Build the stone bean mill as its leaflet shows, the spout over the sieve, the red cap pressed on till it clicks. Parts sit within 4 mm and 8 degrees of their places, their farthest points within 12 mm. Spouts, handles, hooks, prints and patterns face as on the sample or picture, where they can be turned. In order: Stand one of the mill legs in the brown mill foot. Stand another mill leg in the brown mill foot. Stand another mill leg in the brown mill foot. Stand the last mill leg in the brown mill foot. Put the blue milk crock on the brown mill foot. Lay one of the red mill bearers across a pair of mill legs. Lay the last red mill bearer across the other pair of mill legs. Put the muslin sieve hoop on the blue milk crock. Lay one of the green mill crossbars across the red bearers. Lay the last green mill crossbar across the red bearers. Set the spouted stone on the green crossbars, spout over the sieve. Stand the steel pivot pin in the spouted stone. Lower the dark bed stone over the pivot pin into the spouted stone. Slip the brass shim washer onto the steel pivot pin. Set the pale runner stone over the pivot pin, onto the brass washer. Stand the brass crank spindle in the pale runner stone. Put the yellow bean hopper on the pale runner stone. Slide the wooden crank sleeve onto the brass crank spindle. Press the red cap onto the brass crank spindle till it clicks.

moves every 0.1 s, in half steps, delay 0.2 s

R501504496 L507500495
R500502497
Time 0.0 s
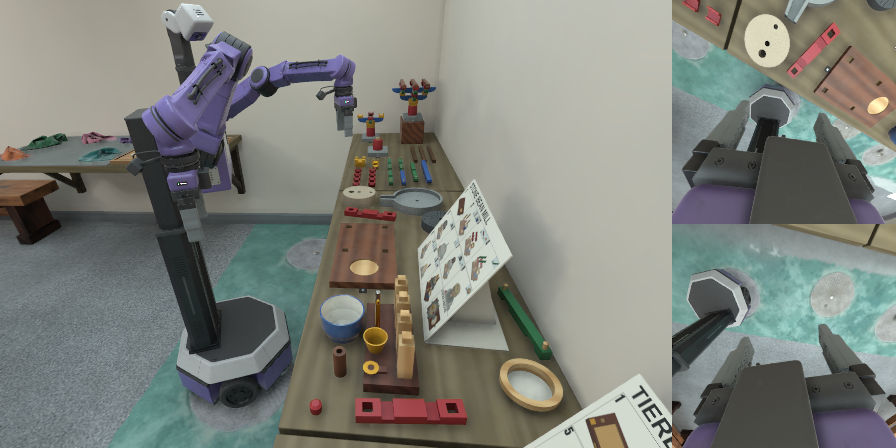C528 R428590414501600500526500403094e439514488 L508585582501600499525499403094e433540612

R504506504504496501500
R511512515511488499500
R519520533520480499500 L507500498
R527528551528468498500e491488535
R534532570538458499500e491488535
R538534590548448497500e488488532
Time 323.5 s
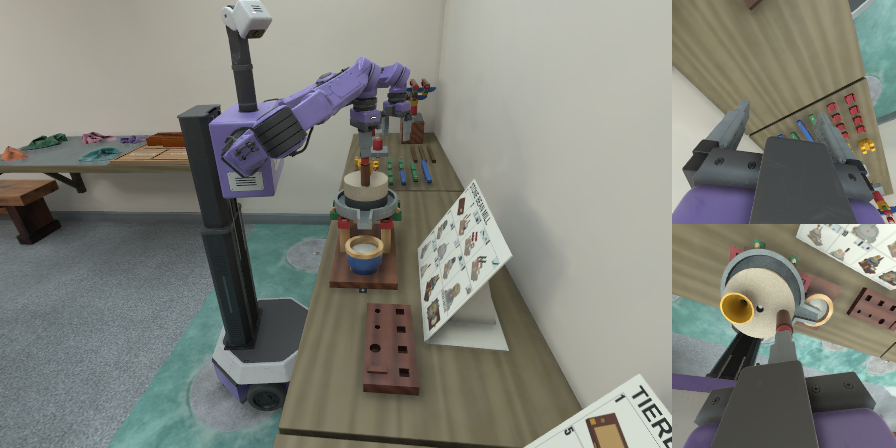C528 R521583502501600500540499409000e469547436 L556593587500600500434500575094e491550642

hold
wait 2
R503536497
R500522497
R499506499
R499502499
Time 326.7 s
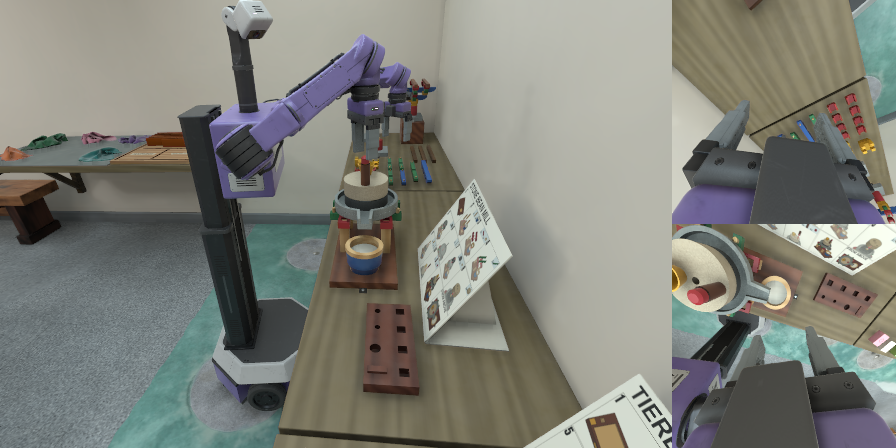C528 R519570465500600500540500409060e452553425 L557593586500600500434500575094e491550642

hold
hold
hold
hold
hold
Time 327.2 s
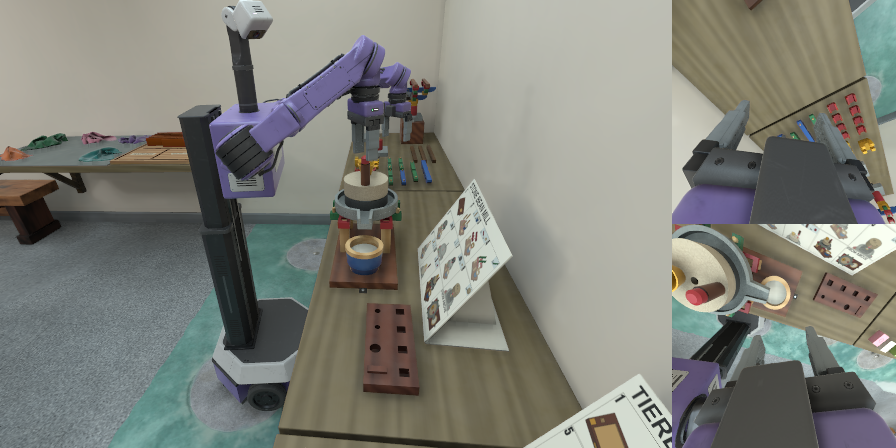C528 R519570465500600500540500409060e452554425 L557593586500600500434500575094e491550641

hold
hold
hold
hold
hold
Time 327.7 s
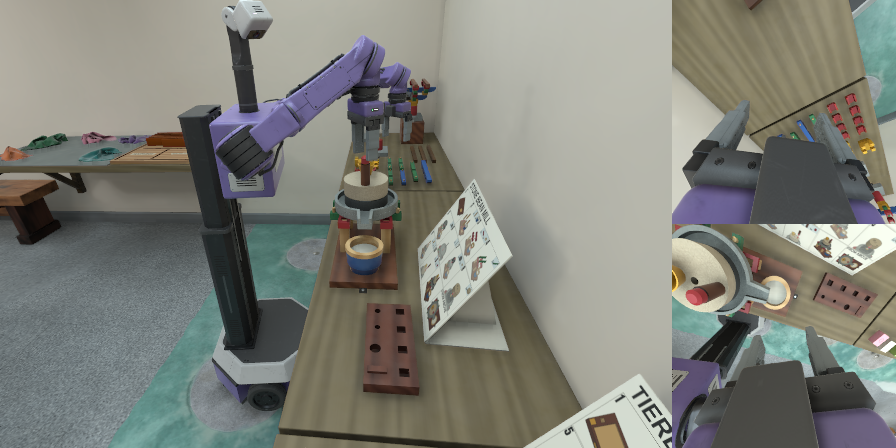C528 R519570465500600500540500409060e452554425 L557593586500600500434500575094e491550641

done
